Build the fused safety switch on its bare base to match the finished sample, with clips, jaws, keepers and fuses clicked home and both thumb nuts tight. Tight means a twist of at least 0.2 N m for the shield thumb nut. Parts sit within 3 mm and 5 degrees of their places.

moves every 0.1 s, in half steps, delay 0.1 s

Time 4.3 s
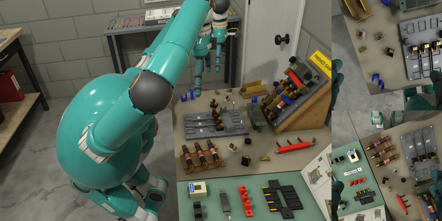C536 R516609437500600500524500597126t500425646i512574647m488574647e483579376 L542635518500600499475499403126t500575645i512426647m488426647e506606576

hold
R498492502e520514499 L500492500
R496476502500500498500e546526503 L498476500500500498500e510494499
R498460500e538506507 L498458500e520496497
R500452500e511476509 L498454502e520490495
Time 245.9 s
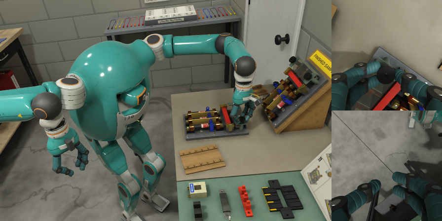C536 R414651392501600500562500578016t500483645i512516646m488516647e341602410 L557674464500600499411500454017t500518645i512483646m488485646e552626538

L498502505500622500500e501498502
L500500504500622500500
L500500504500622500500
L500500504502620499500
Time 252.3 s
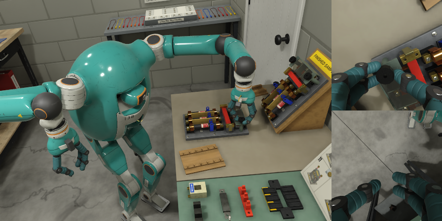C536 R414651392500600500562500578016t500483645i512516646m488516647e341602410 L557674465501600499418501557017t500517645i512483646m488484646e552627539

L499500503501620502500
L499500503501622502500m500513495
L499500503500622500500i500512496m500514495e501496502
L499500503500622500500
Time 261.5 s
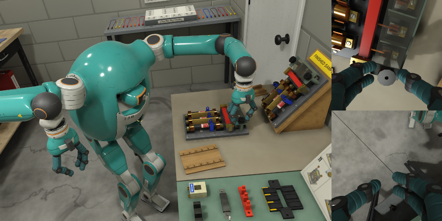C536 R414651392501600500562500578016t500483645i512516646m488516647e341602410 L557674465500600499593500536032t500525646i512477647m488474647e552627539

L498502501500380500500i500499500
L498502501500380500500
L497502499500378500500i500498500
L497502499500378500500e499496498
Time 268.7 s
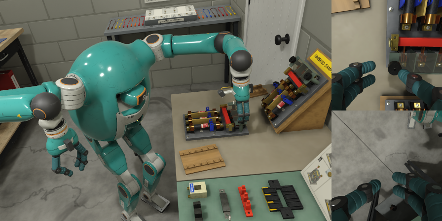C536 R413651392500600500563500578016t500483645i512516646m488516647e341602410 L555665460506600502494498600034t500526645i512475646m488475647e550622532

L502502505500422500500
L502500504500424500500
L503500503497424499500
L503500503497422499500e501494506
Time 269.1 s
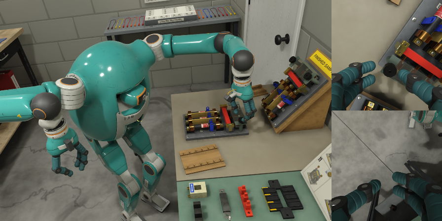C536 R413651392500600500563500578016t500483645i512516646m488516647e341602410 L555665461504600504446499584034t500526645i512475646m488475647e550622532

L502500504497422499500
L502500504497424499500
L502502504498424501500
L503502503500422500500
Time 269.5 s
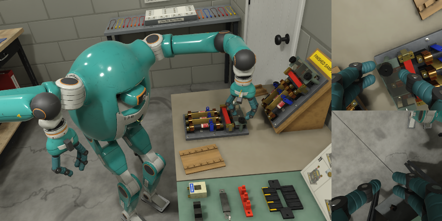C536 R413651392501600500563500578016t500483645i512516646m488516647e341602410 L556665462502600504406501535034t500526645i512475646m488475647e551621533

L503502503499422498500
L502500504497424497500e502496510
L502500505497424497500
L504500505499424498500
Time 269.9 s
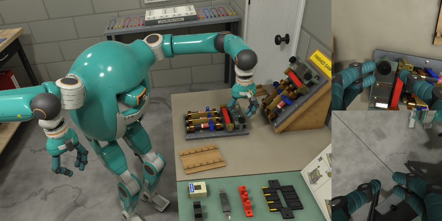C536 R413651392501600500563500578016t500483645i512516646m488516647e341602410 L556666462501600503402501479034t500526645i512475646m488475647e551622534

L503504503499422498500
L502504504499422498500
L502504504499426498500e501496508
L502504504498430496500
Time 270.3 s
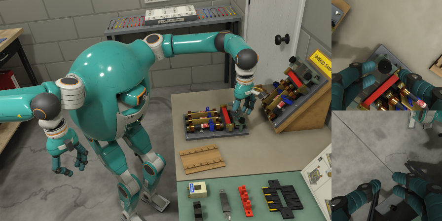C536 R413651392500600500563500578016t500483645i512516646m488516647e341602410 L557666463500600502430502429034t500526645i512475646m488475647e551622535

L501506502498444496500
L501506502499460498500
L501504502500478500500
hold
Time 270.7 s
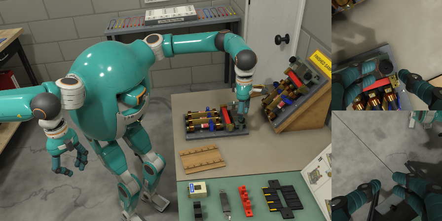C536 R413651392500600500563500578016t500483645i512516646m488516647e341602410 L557667464501600501465502406034t500526645i512475646m488475647e551622536

hold
L501508502498504501500
L499516503496506502500
L499528503
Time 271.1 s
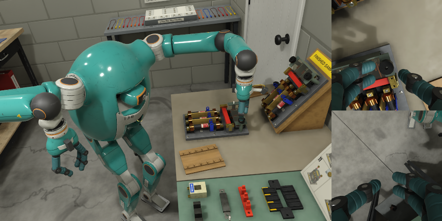C536 R413651392501600500563500578016t500483645i512516646m488516647e341602410 L557668464501600501467501406034t500526645i512475646m488475647e552622537

L498532501
L500526500
L499514498t500496500i500504500m500505500
L499506498
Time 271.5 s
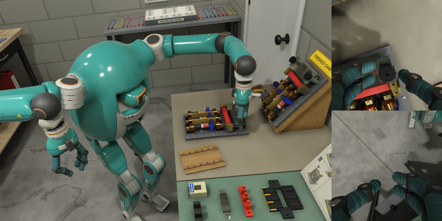C536 R413651392500600500563500578016t500483645i512516646m488516647e341602410 L557673464500600500465500406034t500526645i512475646m488475647e552625538

Lt500495500i500505500m500505500
Lt500495500i500505500m500505500
Lt500496500i500505500m500505500
Lt500495500i500505500m500505500
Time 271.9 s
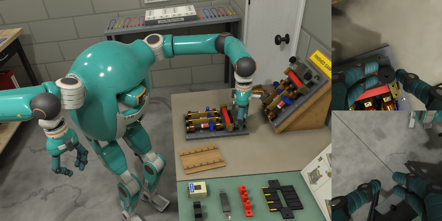C536 R413651392501600500563500578016t500483645i512516646m488516647e341602410 L557674464500600500465500406025t500521645i512480646m488480647e552626538

Lt500501500i500505500m500505500
Li500499500m500505500
Lt500496499i500503499m500502499
Lt500488496i500506497m500505497
Lt500484494i500510496m500508496
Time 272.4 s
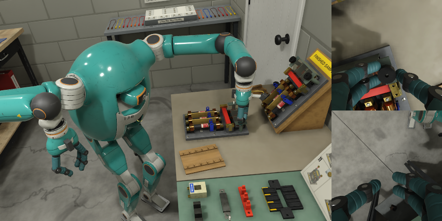C536 R413651392500600500563500578016t500483645i512516646m488516647e341602410 L557674464500600500465500406020t500521646i512483647m488485647e552626538

Lt500488496i500508497m500507497
L501500502500506500500
L501500502500532500500m500507498
L501500502500562500500
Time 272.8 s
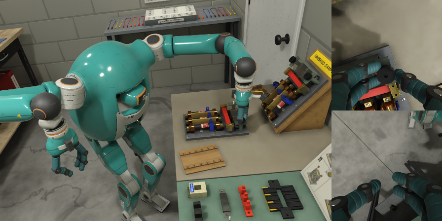C536 R413651392500600500563500578016t500483645i512516646m488516647e341602410 L557675464500600500464500407017t500518645i512484646m488485646e552626538

L499500503500590500500e501496502
L499500503500610500500
L499500503501618502500i500508497m500508497
L499500503501618502500t500488495i500509497m500509497
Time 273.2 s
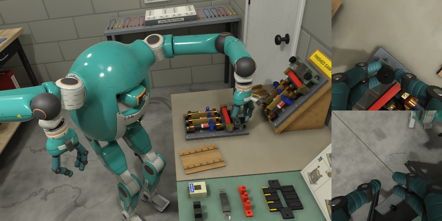C536 R413651392500600500563500578016t500483645i512516646m488516647e341602410 L557674464501600500417500445016t500518645i512484646m488485646e552626538

L499500503500604500500t500486494i500510497m500510496
L499500503500582500500t500485494i500511497m500511496e500496504
L501500502500546500500t500486494i500511496
L500500500500516500500
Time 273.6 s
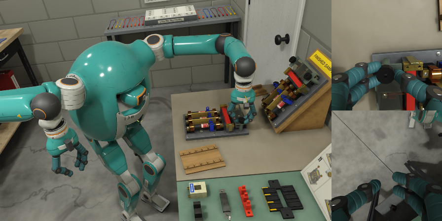C536 R413651392501600500563500578016t500483645i512516646m488516647e341602410 L557675465500600500401500516016t500517645i512484646m488485646e552626539

hold
hold
L501500502501534502500
L501500502501572502500
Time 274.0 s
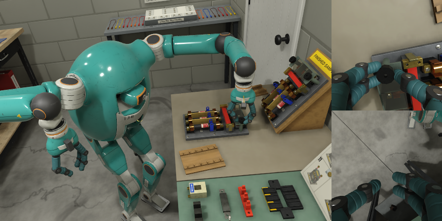C536 R413651392500600500563500578016t500483645i512516646m488516647e341602410 L557675465501600500403501523016t500517645i512484646m488485646e552626539

L501500502500598500500
L499500503498612501500
L501500502498620501500e501496502
L501500502500622500500
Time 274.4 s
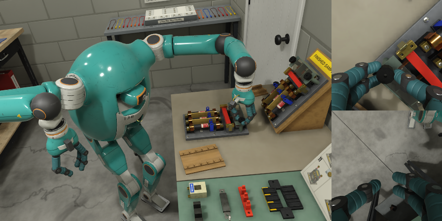C536 R413651392500600500563500578016t500483645i512516646m488516647e341602410 L557675465500600500438501578016t500517645i512484646m488485646e552627539

L501500502500620500500
L501500502501622502500t500491497i500508498m500508498
L500500500501622502500t500490496i500509497m500509496
L498500501500622500500t500488496i500510497m500511496e500496500
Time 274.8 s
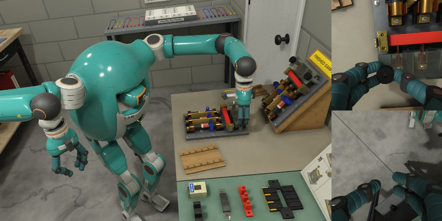C536 R413651392500600500563500578016t500483645i512516646m488516647e341602410 L557675465500600499522501598016t500517645i512484646m488485647e552627539

L498500501500622500500t500486494i500512496m500512495
L498500501500622500500
L498502501500620500500i500511496
L498502501500620500500e500498500
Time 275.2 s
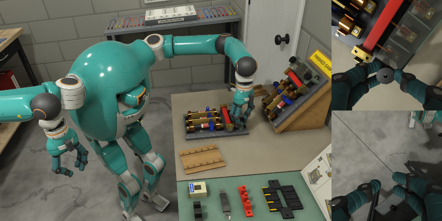C536 R413651392500600500563500578016t500483645i512516646m488516647e341602410 L557675464500600499590500544016t500517645i512484646m488485646e552627539

L499502503500622500500
L499502503500622500500
L499502503500622500500
L499502503500620500500t500489496i500508497m500508497e500498500
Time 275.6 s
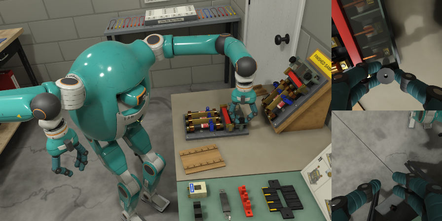C536 R413651392500600500563500578016t500483645i512516646m488516647e341602410 L557675464500600499591499458016t500517645i512484646m488485646e552627538

L499502503502606499500t500496499i500503499m500503499
L501500502500586500500t500501500i500499500m500499500
L501500502501550502500t500501499i500497500m500497500
L501500502500518500500t500502499i500496500m500496500
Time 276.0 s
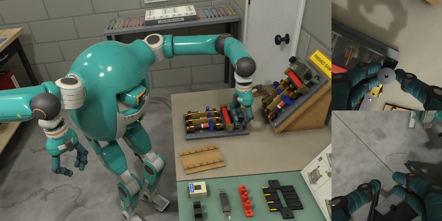C536 R413651392501600500563500578016t500483645i512516646m488516647e341602410 L557675464500600500535499406018t500519646i512484646m488485646e552627538

L500500500500504500500t500503499i500495500m500495500
Lt500504500i500495500m500493500
Li500496501m500493501
L500500500500492500500m500496501
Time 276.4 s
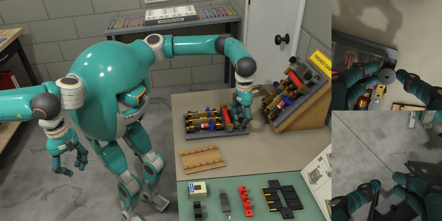C536 R413651392500600500563500578016t500483645i512516646m488516647e341602410 L557675464500600500527500404026t500523645i512480646m488480646e552627538

L500502500500462500500i500498501
L500502500500426500500i500498500
L500502500500400500500e501496502
L501502502500386500500i500498500
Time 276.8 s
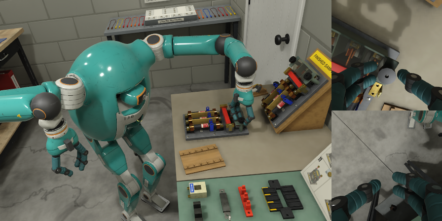C536 R413651392501600500563500578016t500483645i512516646m488516647e341602410 L557674464500600500552500415031t500525645i512478646m488476647e552627538

L501502502502380499500
L500502500502378499500
L498502501499380498500i500500501e501496502
L498502501499380498500i500501500
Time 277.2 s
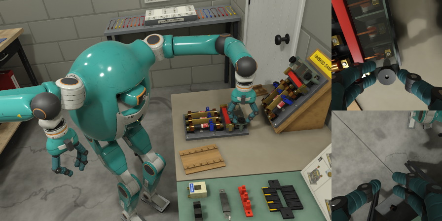C536 R413651392500600500563500578016t500483645i512516646m488516647e341602410 L557675465500600500599500485031t500525645i512476646m488476647e552627538

L500502500500378500500
L500502500500378500500
L500502500500378500500i500499500e500496500
L496502500500380500500t500496500
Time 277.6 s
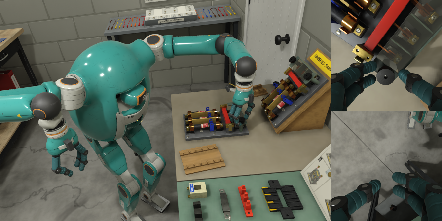C536 R413651392500600500563500578016t500483645i512516646m488516647e341602410 L557675465500600499574500567034t500528646i512477646m488476647e552627539

L487502501501380502500t500492498i500502500m500504499
L475502502500378504500t500484496i500509498m500509498
L462500497499376507500t500478493i500513496m500512496e499500498
L486494497500516500500i500510497e499500498 B500500500
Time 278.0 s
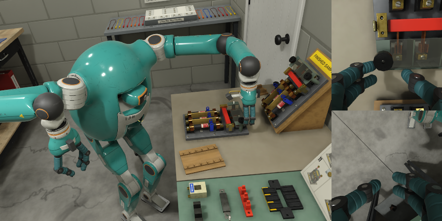C536 R415651392500600500563500578016t500483645i512516646m488516647e341602410 L564675466504600500495500600033t500529646i512479646m488479646e553626540

Lt500488496i500510497m500506498
Lt500495499i500509497m500501500
Lt500498500
L468496497
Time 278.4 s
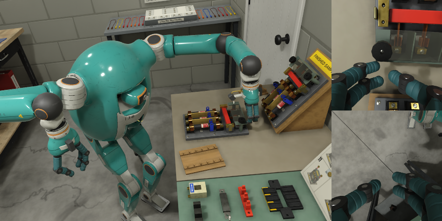C536 R414651391500600500563500578016t500483645i512516646m488516647e341602410 L566675466507600500499500600008t500511640i512483645m488488643e552626540

hold
L472496495
hold
L476498495
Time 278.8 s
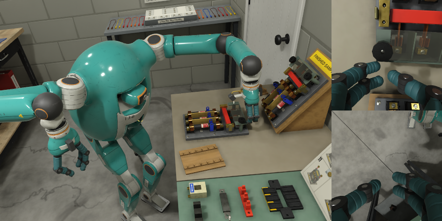C536 R414651392500600500563500578016t500483645i512516646m488516647e341602410 L566675466507600500499500600008t500510640i512483645m488488643e552626540

hold
L479496496
L481496497
L483498496
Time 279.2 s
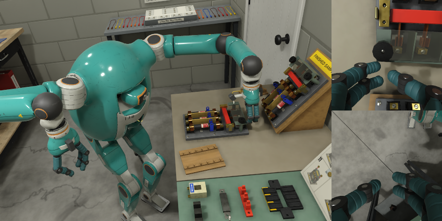C536 R414651392500600500563500578016t500483645i512516646m488516647e341602410 L566675466506600500499500600007t500510640i512483645m488488643e552626540

hold
L486498497t500512505i500496501m500491503
Lt500515505i500492502m500488503
Li500490502
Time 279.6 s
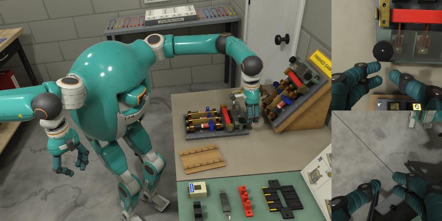C536 R414651392500600500563500578016t500483645i512516646m488516647e341602410 L566675466506600500500500600015t500515643i512483645m488484645e552626539

Li500490502m500495501
Lt500501500
L486492493t500502500i500488502m500498500
L486482493i500486502
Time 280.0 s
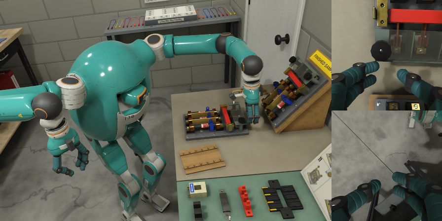C536 R414651392500600500563500578016t500483645i512516646m488516647e341602410 L566675467505600500500500600028t500524645i512481646m488477647e552626540

L489472494499504507500
L500470500500500511500i500501499
L500478500500482511500i500505499
L493490499501454506500i500506499
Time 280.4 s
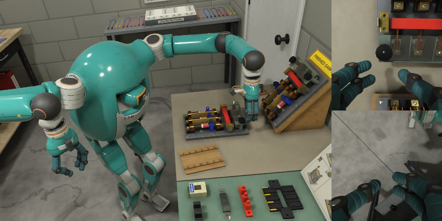C536 R413651392501600500563500578016t500483645i512516646m488516647e341602410 L564669466500600500500500600036t500526645i512470647m488475646e552625538

L486496497503424501500
L479498496502400499500e500496500
L477498497502386499500e500494500
L477500497502382499500e500496500
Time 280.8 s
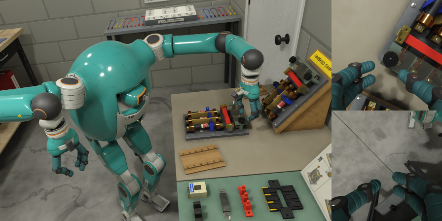C536 R414651392500600500563500578016t500483645i512516646m488516647e341602410 L561668465498600500443499582034t500526645i512474646m488475646e552624538

L479500496502380499500e500498500
L479500496502380499500e500498500
L481496497502380499500e499496498
L488498499503380501500e499496498
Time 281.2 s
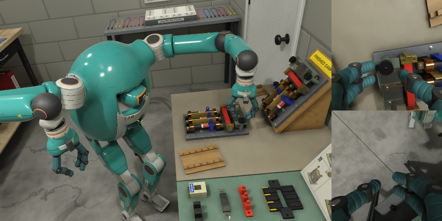C536 R414651392500600500563500578016t500483645i512516646m488516647e341602410 L556668464499600500400499508034t500526645i512474646m488475646e552623538

L495500498503380501500e499496498
L497500499502382499500
L500498500502394499500
L500500500502412499500
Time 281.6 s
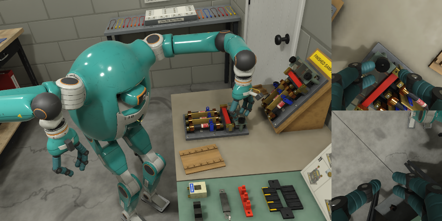C536 R414651392500600500563500578016t500483645i512516646m488516647e341602410 L555668464499600500430499429034t500526645i512474646m488475646e552623537

L500502500502442499500
L500500500500476500500
hold
L500500500500500500500
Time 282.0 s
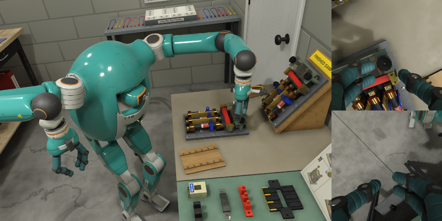C536 R414651392500600500563500578016t500483645i512516646m488516647e341602410 L555668464499600500458499409034t500526645i512474646m488475646e552623537

hold
L504506500
L510512502501500497500
L510520502
L505526502
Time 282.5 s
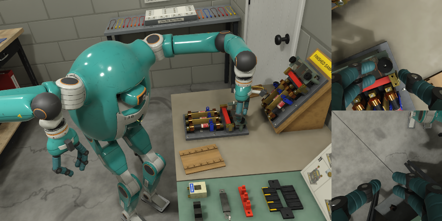C536 R414651392501600500563500578016t500483645i512516646m488516647e341602410 L556669464499600500458500409034t500526645i512474646m488475646e552623537

L503526501
L500518500
L500508500
hold
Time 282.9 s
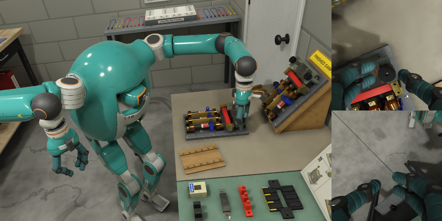C536 R414651392500600500563500578016t500483645i512516646m488516647e341602410 L557674464500600500458500409034t500526645i512474646m488475646e552626538

L500500500
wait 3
L500496500
Lt500495500i500505500m500505500
hold
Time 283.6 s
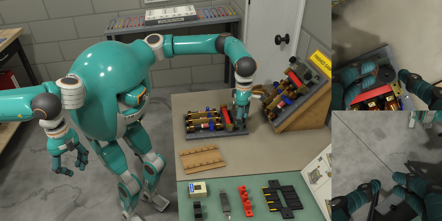C536 R414651392500600500563500578016t500483645i512516646m488516647e341602410 L557674464500600500458500409034t500526645i512474646m488475646e552626538

Li500505500
Lt500495500i500505500m500505500
Li500505500m500505500
Lt500501500i500505500
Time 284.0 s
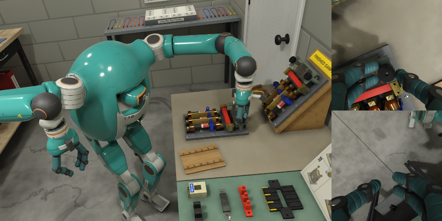C536 R414651392500600500563500578016t500483645i512516646m488516647e341602410 L557674464500600500458500409023t500521645i512480646m488480646e552626538

Lt500501500i500505500m500505500
Li500499500m500505500
Li500499500m500505500
Lt500497499i500504499m500501499
Lt500492497i500508498m500504498
Li500507498
Lt500492498i500507498m500506498
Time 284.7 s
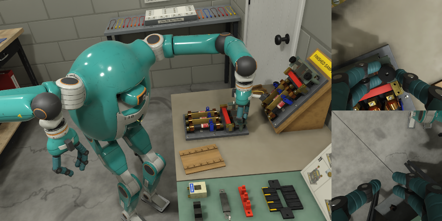C536 R414651392500600500563500578016t500483645i512516646m488516647e341602410 L557674464500600500458500409018t500520645i512484647m488486646e552626538

Lt500491497i500508497m500507497
L500500500500524500500t500490497
L500500500500558500500i500509497m500508497e500494500
L500498500500590500500
L498498501498608501500
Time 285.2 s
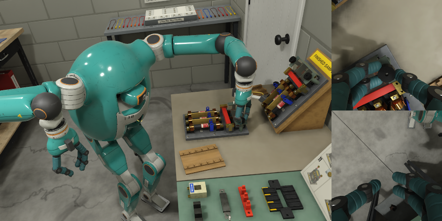C536 R414651392500600500563500578016t500483645i512516646m488516647e341602410 L557674464500600501441500419017t500519645i512484646m488487646e552625538

L498500501498618501500
L498500501501620502500
L498500501501622502500e500496500
L498500501499622503500t500490496
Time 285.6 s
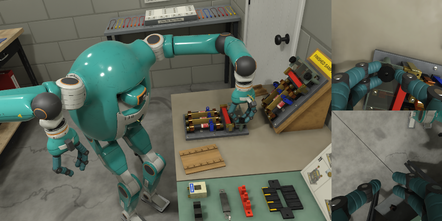C536 R414651392500600500563500578016t500483645i512516646m488516647e341602410 L557674465500600500401500490016t500519645i512484647m488487646e552626538

L499500503498614501500t500489495i500511496m500509496
L497500503500600500500t500487495i500512496m500511496
L496500502500568500500i500513495
L496500502501532502500
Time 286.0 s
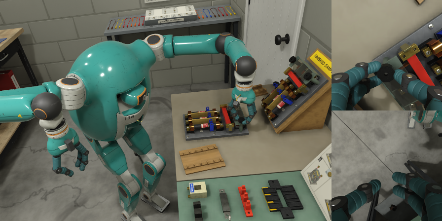C536 R414651392500600500563500578016t500483645i512516646m488516647e341602410 L557674465500600500425501566016t500518645i512484647m488486646e552626539

hold
hold
hold
L498500501t500476488i500522490m500521490
L498500501502504499500t500463476i500534482m500532482
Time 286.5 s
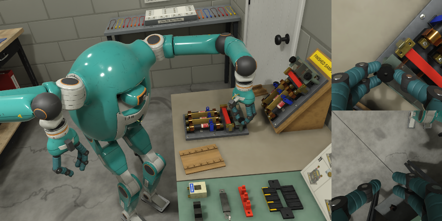C536 R414651392500600500563500578016t500483645i512516646m488516647e341602410 L557674465500600500435500576016t500518645i512484647m488486646e552626539

L498498501502532499500t500459470i500537478m500536478
L498498501501556502500t500459470i500537478
L498498501501544502500
L498498501500518500500i500537478
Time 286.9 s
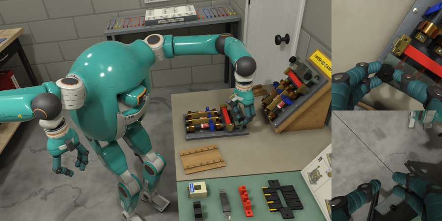C536 R414651392500600500563500578016t500483645i512516646m488516647e341602410 L557674465500600500453500588013t500516644i512485646m488487646e552627538

hold
hold
L500498500501548502500e499492498
L500498500501590502500
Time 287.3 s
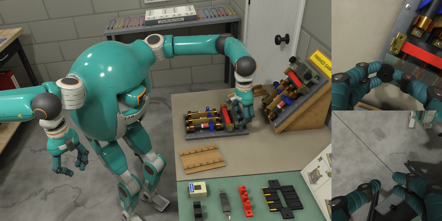C536 R414651392500600500563500578016t500483645i512516646m488516647e341602410 L557674465501600500460500592013t500516644i512485646m488487646e552627539

L500498500501570502500
Lt500463476i500534481m500532482
L498498501502504499500t500466480i500531484m500529484
Lt500463475i500534480m500532481
